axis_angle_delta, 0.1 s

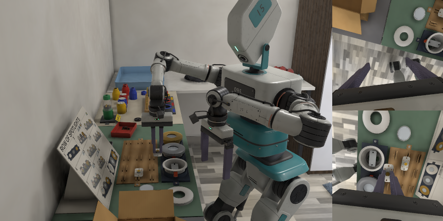R 468 -114 104, 1 0 -100, 92 -39 1, 17. L 388 209 169, 0 0 -100, 0 -100 0, 128. Base. Camera 980 1077 778, -39 -85 -36, -90 43 -1

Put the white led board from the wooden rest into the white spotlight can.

right position: -3.2 3.8 0.2; rotation: -0.26 0.91 0.31 0.3; gripper: 1.3
left position: 0.0 0.0 0.0
base: 0.0 0.0 0.0
